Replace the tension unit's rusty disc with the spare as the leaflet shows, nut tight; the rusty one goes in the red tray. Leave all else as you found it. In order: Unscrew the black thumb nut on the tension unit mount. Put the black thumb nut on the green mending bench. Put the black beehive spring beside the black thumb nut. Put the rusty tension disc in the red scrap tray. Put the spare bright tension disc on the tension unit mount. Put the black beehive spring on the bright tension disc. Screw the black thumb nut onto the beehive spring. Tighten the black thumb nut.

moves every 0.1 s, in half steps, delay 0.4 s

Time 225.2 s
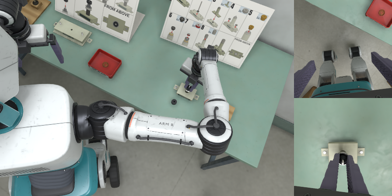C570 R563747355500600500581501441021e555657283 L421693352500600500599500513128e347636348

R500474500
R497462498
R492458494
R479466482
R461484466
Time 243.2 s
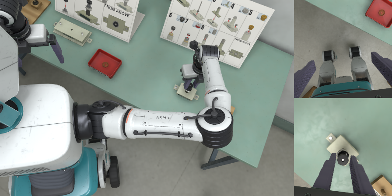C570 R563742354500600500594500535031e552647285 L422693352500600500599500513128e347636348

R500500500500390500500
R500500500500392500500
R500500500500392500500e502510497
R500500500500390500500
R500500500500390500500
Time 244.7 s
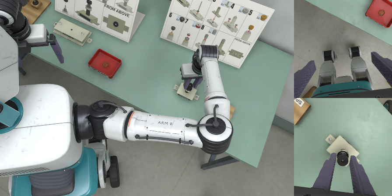C570 R562742354500600500402500478031e554654282 L421693352500600500599500513128e347636348

R500500500498390499500
R500500500500390500500e502508501
R500500500499390502500
R500500500500390500500
R500500500500392500500e501508498
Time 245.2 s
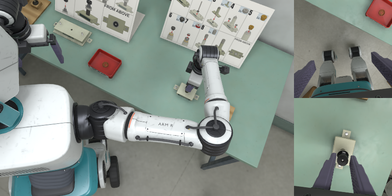C570 R563742354500600500469500405031e554656282 L422693352500600500599500513128e347636348

R500500500498392499500
R500500500498398499500
R500500500500436500500
R500500500500478500500
hold
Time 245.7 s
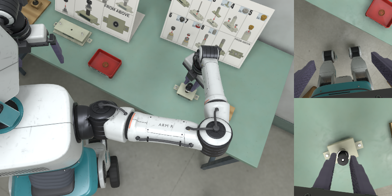C570 R562742354500600500567500425031e555657281 L422693352500600500599500513128e347636347

R500500500500500500488
hold
hold
hold
hold
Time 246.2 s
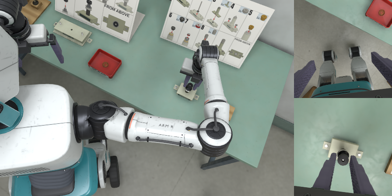C570 R562742354500600500594500466031e555658282 L422693352500600500599500513128e347636347

hold
R500500500500500500494
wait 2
R500500500500546500500e501506498
R500500500500592500500
R500500500500608500500
R500500500500610500500
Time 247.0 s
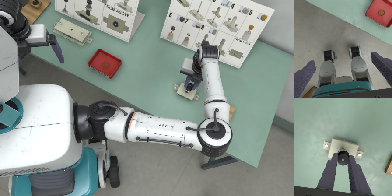C570 R562742354500600500594500466023e555658281 L422693352500600500599500513128e347636347

R500500500500610500500
R501500498500610500500e500500500
R501500498500610500500
R501500498500610500500
R501500498500610500500
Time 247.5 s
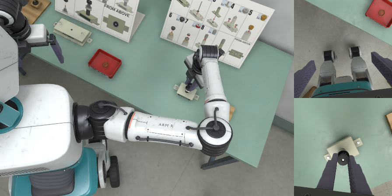C570 R562743355500600500526500403023e555656282 L422693352500600500599500513128e347636348

R501500498500610500500
R501498498500610500500e498496499
R501498498500610500500
R501498498501610498500
R500498497501610498500e498492499
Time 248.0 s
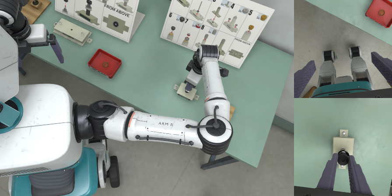C570 R562743355500600500429500429023e554655283 L422693352500600500599500513128e347636348

R500498497500610500500
R500498497500608500500
R500498497500608500500
R500498497500610500500e499496502
R500498497500610500500
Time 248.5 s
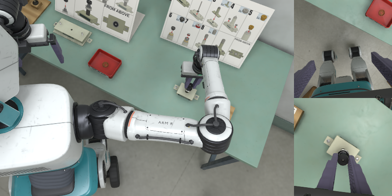C570 R563743355500600500403500525023e554653283 L422693352500600500599500513128e347636348

R498498499500610500500
R498498499500610500500
R498498499500610500500e499496502
R498498499500610500500
R498498499500610500500
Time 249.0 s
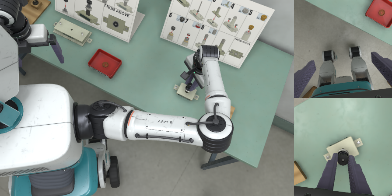C570 R563743355500600500462500593023e554652283 L422693352500600500599500513128e347636348

R498498499500608500500
R498498499500608500500
R497498500500610500500e498490503
R499498502500602500510
R499498502502564501508
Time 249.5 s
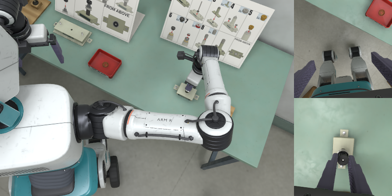C570 R563743354500600500569500573023e553648285 L422693352500600500599500513128e347636348

hold
hold
R500498500500500500500
hold
R501500498500492500500
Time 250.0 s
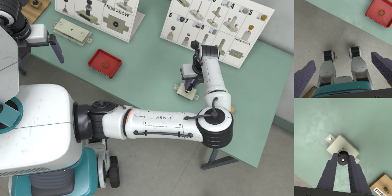C570 R563743354500600500599500511023e552646286 L422693352500600500599500513128e347636348

R500500500500454500500
R500500500500412500500
R500502500498394499500e505516494
R500500500500390500500
R500500500500390500500
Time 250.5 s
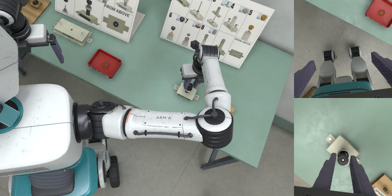C570 R563742355500600500598500518031e552646286 L422693352500600500599500513128e347636348

R501500498500392500500
R499500502500390500500e504514495
R499500502500390500500
R500500500500390500500
R501502498498390499500
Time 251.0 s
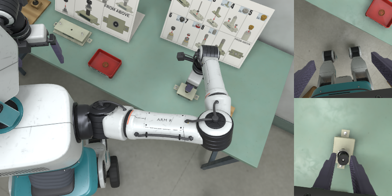C570 R563742354500600500529500596031e553649284 L422693352500600500599500513128e347636348

R500500500500392500500e502512497
R499500502500392500500
R500500500500390500500
R498500499500390500500
R500500500500390500500e502510497
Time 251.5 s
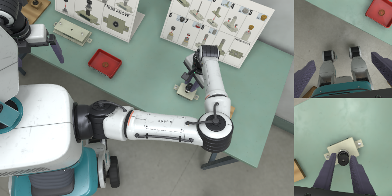C570 R563743354500600500432500573031e554652283 L422693352500600500599500513128e347636348

R502500501500390500500
R502502501500390500500
R501502498500392500500
R498500499500392500500e501510498
R498498499498390499500
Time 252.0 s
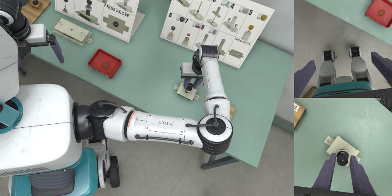C570 R562742355500600500401500488031e554654283 L422693352500600500599500513128e347636348

R500500500498390499500
R502500501500390500500e502508501
R500500500499390502500
R500500500500392500500
R500500500500392500500e501508498
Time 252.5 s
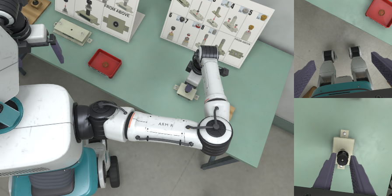C570 R562743354501600500469500405031e554656282 L422693352500600500599500513128e347636348

R500500500498390499500
R500500500498390499500
R500500500500398500500
R500500500500436500500
hold
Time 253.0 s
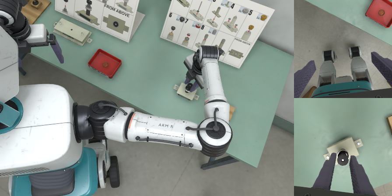C570 R563743354500600500558500419031e555657281 L422693352500600500599500513128e347636348

hold
R500500500500500500488
hold
hold
hold
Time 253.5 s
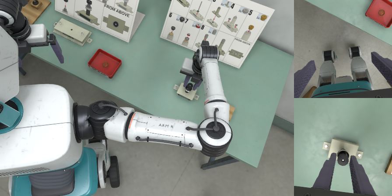C570 R563743355500600500594500465031e555658282 L422693352500600500599500513128e347636347

hold
R500500500500500500493
R500500500500500500504
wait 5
R500500500500546500500e501506498
R500500500500592500500
R500500500500608500500
R500500500500610500500
R500500500500610500500e500498500
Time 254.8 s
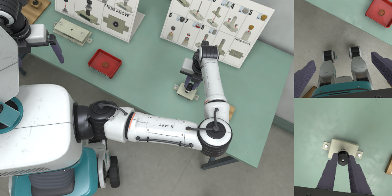C570 R563743355500600500594500466024e555658282 L422693352500600500599500513128e347636347

R500500500500610500500
R500500500500610500500
R501500498500610500500
R501500498501610498500e498496499
R501500498501610498500
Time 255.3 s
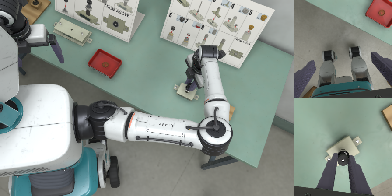C570 R562743355500600500525500403024e555657282 L422693352500600500599500513128e347636348

R501500498500608500500
R501500498500608500500
R501500498501610498500e498494499
R501500498501610498500
R500500497501610498500
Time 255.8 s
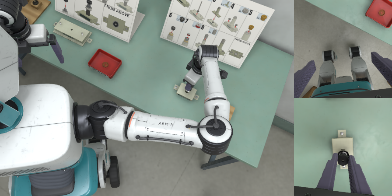C570 R563743355500600499422500437024e554655283 L422693352500600500599500513128e347636348

R500500497500610500500
R498500499500610500500e499496502
R498500499500610500500
R498500499500608500500
R498500499500608500500
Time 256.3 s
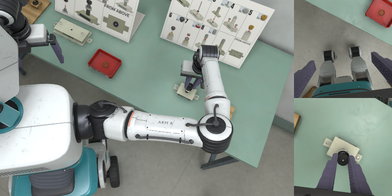C570 R563743355500600500406500535024e554653283 L422693352500600500599500513128e347636348

R498500499500610500500e499494502
R498500499500610500500
R498500499500610500500
R498500499500610500500e499492502
R498500499500610500500
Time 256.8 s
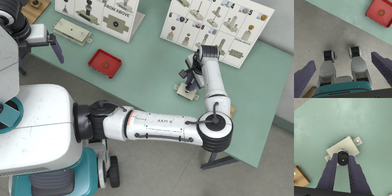C570 R563743355500600500472500596024e553651284 L422693352500600500599500513128e347636347

R498500499500608500500
R500498500500608500500
R500498500500602500510e497492500
R500498500500564500507
R500498500500522500500
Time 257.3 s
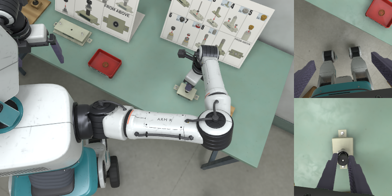C570 R563743355500600500569500573024e553649285 L422693352500600500599500513128e347636348

R500498500501504498500
hold
hold
R500502500500492500500
R500502500499456502500
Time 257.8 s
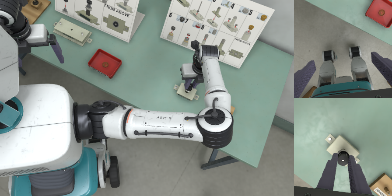C570 R563743354500600500599500511027e552647286 L422693352500600500599500513128e347636348

R500500500499420502500
R500500500500404500500
R500500500500400500500e503512492
R500500500500398500500
R500500500500398500500
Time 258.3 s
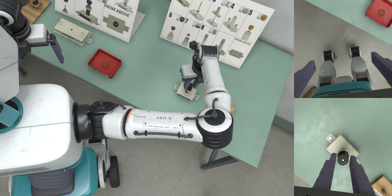C570 R563743354500600500597500525031e553647286 L422693352500600500599500513128e347636348

R500500500500400500500
R500500500500400500500e502512497
R500500500500400500500
R500502500500400500500
R500502500500400500500
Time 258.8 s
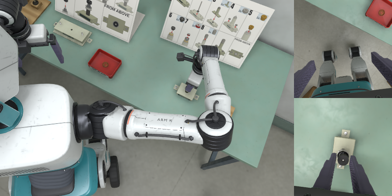C570 R563743354500600500528500596031e553650284 L422693352500600500599500513128e347636348

R500500500500398500500e502512497
R500500500500398500500
R500500500500400500500
R500500500500400500500
R500500500500406500500
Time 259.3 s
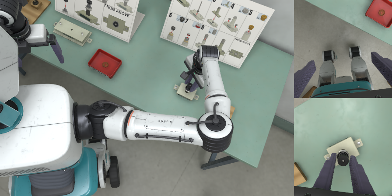C570 R563743354500600500446500584031e554652284 L422693352500600500599500513128e347636348

R500500500500442500500
R500500500500480500500
hold
R500500500500500500486
hold
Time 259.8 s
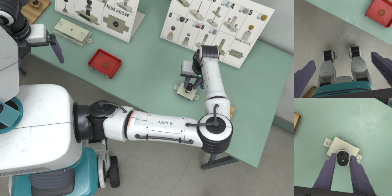C570 R563743354500600500400500501031e554653283 L422693352500600500599500513128e347636347

hold
hold
hold
hold
R500500500500540500490e501504498
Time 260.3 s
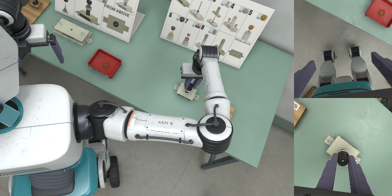C570 R563743354500600500400500497024e554653283 L422693352500600500599500513128e347636347

R500500500500578500500
R500500500500592500500
R500500500500592500500
R500500500500592500500e498494499
R500500500500592500500
R500500500500592500500
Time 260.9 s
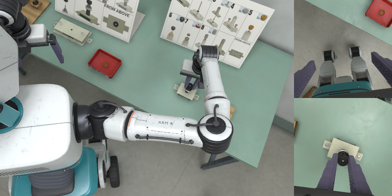C570 R563743354500600500406500534023e554654283 L422693352500600500599500513128e347636348

R500500500500592500500e498496499
R500500500501594498500
R500500500501594498500
R501500498500592500500
R501500498500590500500
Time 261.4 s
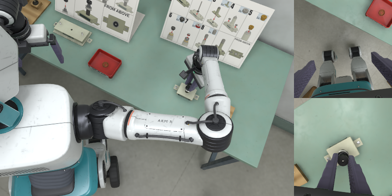C570 R562743355500600500466500594023e554651284 L422693352500600500599500513128e347636348

R501500498500584500500e500498500
R501500498500576500500
R501500498501572498500
R501500498501572498500
R501500498500572500500
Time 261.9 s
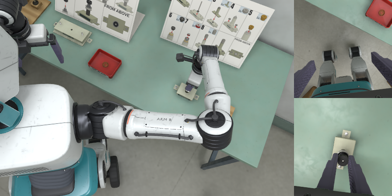C570 R562743355500600500555500583023e553649285 L422693352500600500599500513128e347636347

R501500498500566500500
R500500497500544500500
hold
hold
hold
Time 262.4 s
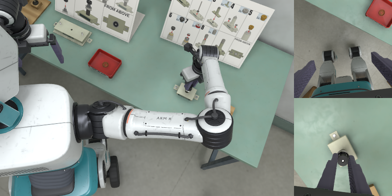C570 R563743355500600500592500539023e553648285 L422693352500600500599500513128e347636348

R500500500500502500517
hold
hold
hold
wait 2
R500490500
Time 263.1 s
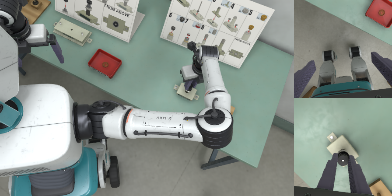C570 R563743355500600500596500527023e552647286 L422693352500600500599500513128e347636348

R500472500e497498490
R500448500e495494484
R500428500e492488484
R500428500500500500530e492486487
R500444500e494490491
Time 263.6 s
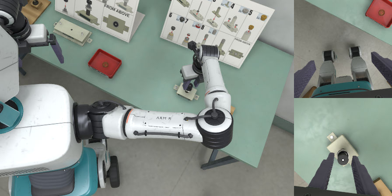C570 R563740354500600500596500526040e552646285 L422693352500600500599500513128e347636348

R500466500e498498496
hold
R500498500
hold
hold
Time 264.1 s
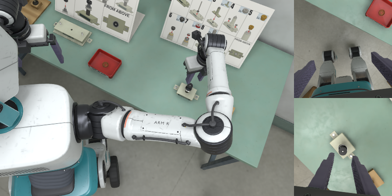C570 R563725354500600501596500526040e551644281 L422693352500600500599500513128e347636348

hold
hold
hold
hold
hold
